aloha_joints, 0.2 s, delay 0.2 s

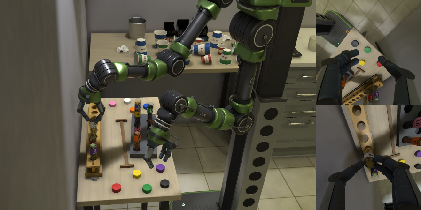R joints -33 38 69 -27 -78 -138, 650 89 1076, -2 -1 -100, -98 18 2, 21, tips 0 -18 145, 12 21 147, -12 20 146. L joints 20 -8 131 -11 -86 -165, 413 365 1069, -1 -1 -100, 78 62 -1, 44, tips 0 31 145, 12 -30 147, -12 -30 147. Torso joints 771. Base. Camera 591 1386 1984, -14 -83 -54, -99 13 4
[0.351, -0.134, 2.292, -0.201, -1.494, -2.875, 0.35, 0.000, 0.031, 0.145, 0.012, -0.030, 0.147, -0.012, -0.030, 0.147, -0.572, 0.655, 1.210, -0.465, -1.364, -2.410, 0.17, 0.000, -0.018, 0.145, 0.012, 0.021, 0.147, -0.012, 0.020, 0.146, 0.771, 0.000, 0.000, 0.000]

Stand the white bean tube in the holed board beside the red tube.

[0.351, -0.133, 2.291, -0.200, -1.495, -2.875, 0.35, 0.000, 0.031, 0.145, 0.012, -0.030, 0.146, -0.012, -0.030, 0.147, -0.571, 0.648, 1.189, -0.468, -1.331, -2.395, 0.05, 0.000, -0.007, 0.141, 0.012, 0.011, 0.144, -0.012, 0.011, 0.144, 0.772, 0.000, 0.000, 0.000]
